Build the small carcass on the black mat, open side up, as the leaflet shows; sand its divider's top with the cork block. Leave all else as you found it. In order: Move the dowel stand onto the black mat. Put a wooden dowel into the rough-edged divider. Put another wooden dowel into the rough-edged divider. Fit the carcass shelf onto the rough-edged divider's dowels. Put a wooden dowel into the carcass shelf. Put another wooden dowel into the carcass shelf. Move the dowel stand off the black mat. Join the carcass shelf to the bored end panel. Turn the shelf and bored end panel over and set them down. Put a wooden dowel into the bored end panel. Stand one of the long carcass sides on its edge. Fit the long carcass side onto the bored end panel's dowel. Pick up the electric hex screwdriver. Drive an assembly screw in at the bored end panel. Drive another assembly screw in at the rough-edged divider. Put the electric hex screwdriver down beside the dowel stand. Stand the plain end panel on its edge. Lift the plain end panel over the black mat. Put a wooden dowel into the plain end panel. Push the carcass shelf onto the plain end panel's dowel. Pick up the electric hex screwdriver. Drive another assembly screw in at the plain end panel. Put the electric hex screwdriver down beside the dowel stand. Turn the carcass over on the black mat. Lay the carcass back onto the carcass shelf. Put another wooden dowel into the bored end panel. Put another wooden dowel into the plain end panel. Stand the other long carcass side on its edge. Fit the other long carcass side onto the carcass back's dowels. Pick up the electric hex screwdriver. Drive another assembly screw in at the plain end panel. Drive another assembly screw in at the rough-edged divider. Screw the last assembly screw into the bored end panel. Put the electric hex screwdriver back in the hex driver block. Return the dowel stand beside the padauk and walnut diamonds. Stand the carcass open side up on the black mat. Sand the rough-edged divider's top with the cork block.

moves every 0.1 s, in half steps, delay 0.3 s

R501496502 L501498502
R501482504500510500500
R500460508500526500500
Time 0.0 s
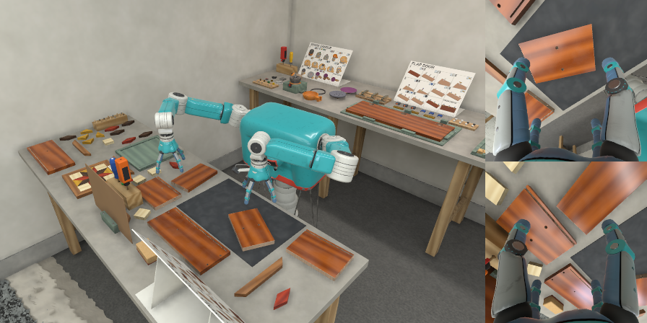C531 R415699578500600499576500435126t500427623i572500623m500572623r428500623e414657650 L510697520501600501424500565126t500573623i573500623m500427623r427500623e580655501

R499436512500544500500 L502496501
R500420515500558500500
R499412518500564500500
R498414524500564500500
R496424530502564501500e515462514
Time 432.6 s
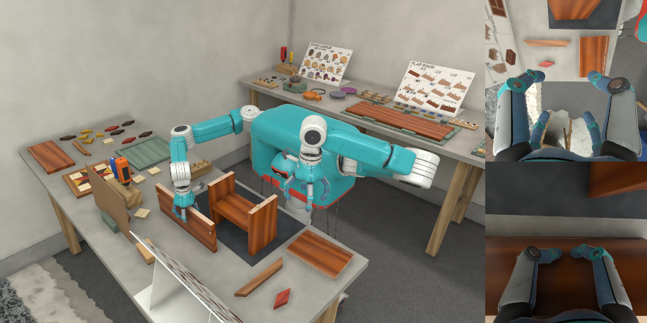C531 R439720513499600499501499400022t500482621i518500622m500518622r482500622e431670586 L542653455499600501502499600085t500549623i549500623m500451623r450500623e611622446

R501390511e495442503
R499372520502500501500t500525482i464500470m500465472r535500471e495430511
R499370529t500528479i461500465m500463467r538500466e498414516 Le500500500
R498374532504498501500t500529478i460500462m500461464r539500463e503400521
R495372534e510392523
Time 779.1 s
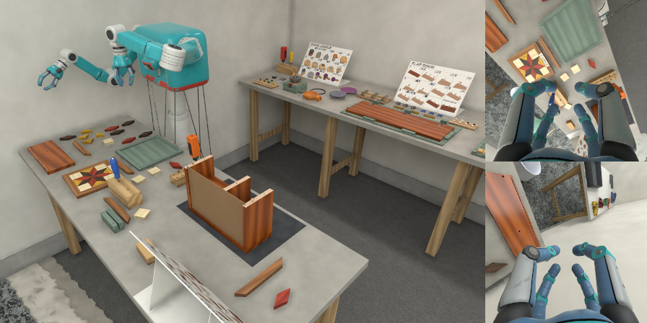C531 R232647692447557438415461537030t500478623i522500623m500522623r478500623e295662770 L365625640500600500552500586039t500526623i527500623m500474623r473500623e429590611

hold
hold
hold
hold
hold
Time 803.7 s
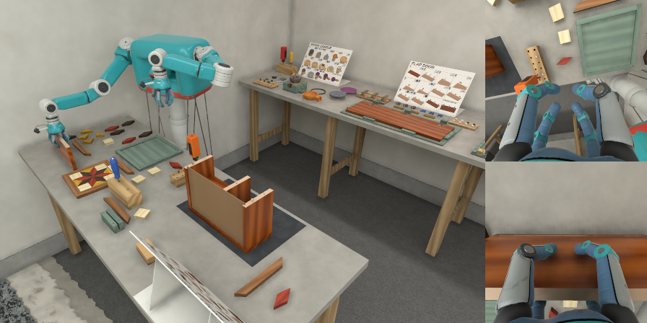C531 R249718659500600499507501600041t500472623i528500623m500527623r473500623e295659715 L402652637500600500403500524030t500522623i521500623m500478623r478500623e472617634

hold
Rt500509500i491500500m500492500r508500500
Rt500512500i488500500m500488500r512500500
Rt500512500i488500500m500488500r512500500
Rt500504498i495500498m500495498r505500498
Rt500513492i482500489m500481489r519500489
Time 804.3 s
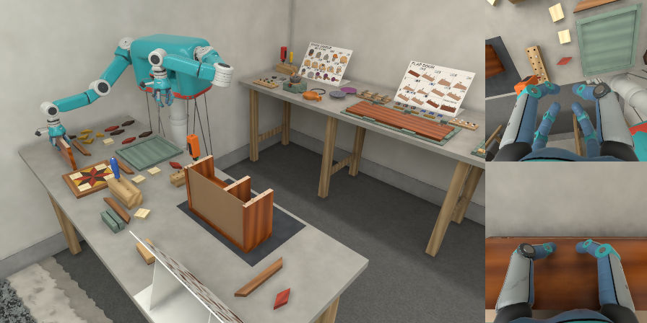C531 R249719659500600499507501600036t500476623i525500623m500525623r475500623e295660716 L402652637500600500403500524030t500522623i521500623m500478623r478500623e472617634

Rt500521485i471500478m500470478r530500478
Rt500522485i470500478m500469478r531500478
Rt500522485i469500477m500469477r531500477
Rt500523485i468500476m500468476r532500476
Rt500523484i467500474m500467474r533500474
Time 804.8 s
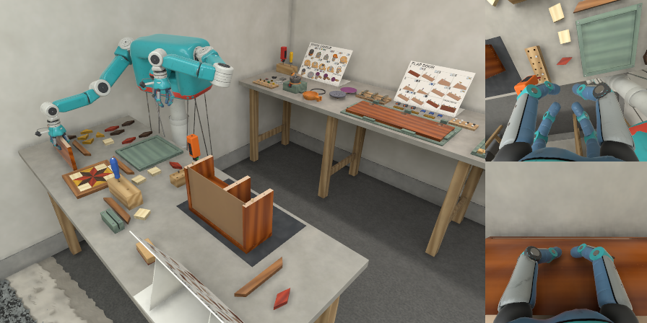C531 R249720659500600499507501600022t500482622i518500622m500518622r482500622e295660716 L402652637500600500403500524030t500522623i521500623m500478623r478500623e472617634

Ri466500473m500466473r534500473
Rt500524484
hold
hold
hold
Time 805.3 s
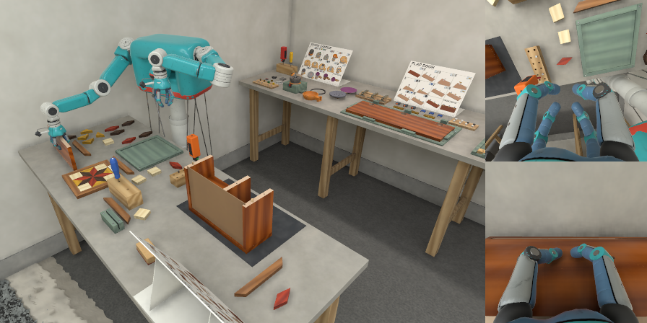C531 R249720659500600499507501600022t500483621i518500622m500518622r482500622e295660716 L402652637500600500403500524030t500522623i521500623m500478623r478500623e472617634

hold
R500490500
hold
R500492500
hold
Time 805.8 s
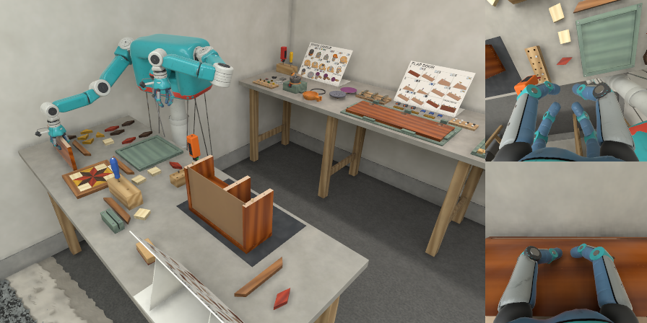C531 R249720659500600499507501600022t500483621i518500622m500518622r482500622e295659716 L402652637500600500403500524030t500522623i521500623m500478623r478500623e472617634

hold
R502482501
R502468501499500502500
R502446501492498508500
R505422503482494512500t500525483i464500470m500464470r536500470
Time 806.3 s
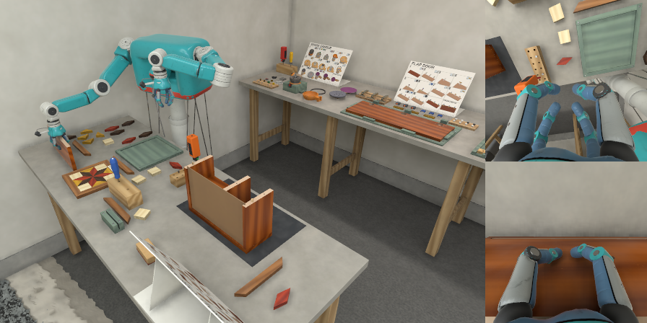C531 R249719659500600499507501600022t500483621i518500622m500518622r482500622e295659715 L402652637500600500403500524030t500522623i521500623m500478623r478500623e472617634

R511410499477486519500t500527479i461500465m500461465r539500465
R518408486475474526500t500528478i460500463m500461463r539500463
R524412471474466530500e534528511
R527416461475460533500t500528479
R527418461474458535500
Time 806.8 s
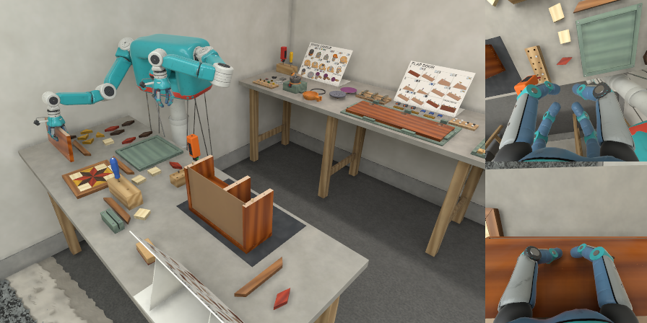C531 R250702658489598485498515599022t500483621i518500622m500518622r482500622e306668717 L402652637500600500403500524030t500522623i521500623m500478623r478500623e472617634

R529418460474458535500
R529422466478458538500
R527432474484458539500
R525444482491460541500
R522452487499462545500
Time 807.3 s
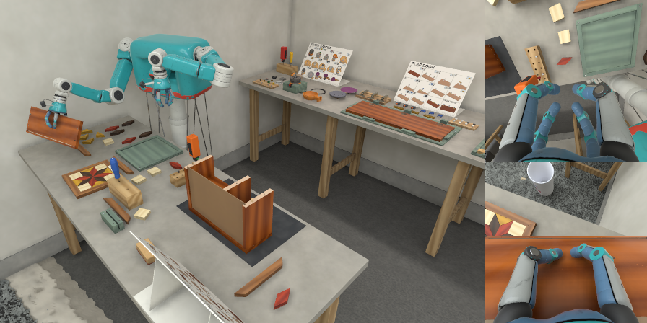C531 R257681646471584454454530584021t500483621i518500622m500518622r482500621e312673720 L402652637500600500403500524030t500522623i521500623m500478623r478500623e472617634

R521456491502462548500
R520456493504462549500
R520458495504464547500e475514525
R522460495502462546500e470512527
R522460495502462546500e471510525
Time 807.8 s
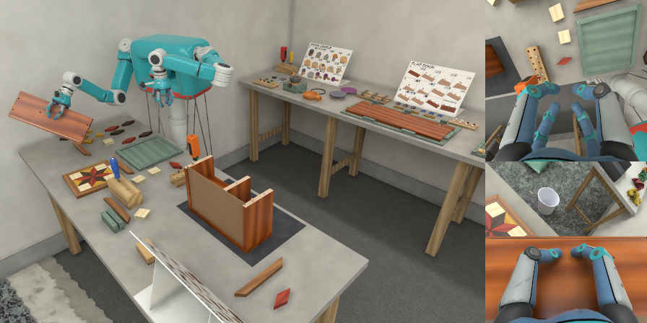C531 R263667641460567438418504558021t500483621i518500622m500518622r482500621e310677725 L402652637500600500403500524030t500522623i521500623m500478623r478500623e472617634

R522458495502462548500e467506522
R522460493502462548500t500527480m500460462
R522460493502462548500
R522466495504468549500
R522470495507474551500
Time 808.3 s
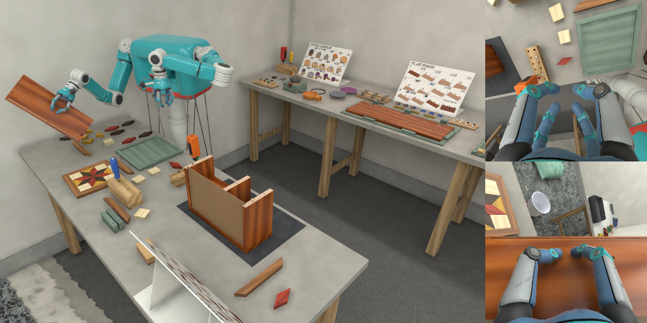C531 R269657638458550425411463525021t500483621i518500622m500518622r482500621e301679731 L402652637500600500403500524030t500522623i521500623m500478623r478500623e472617634

R522474493509478554500
R522476493508480556500
R522478493508480556500
R522478493506480555500e461484515
R522480493506480555500e459482514
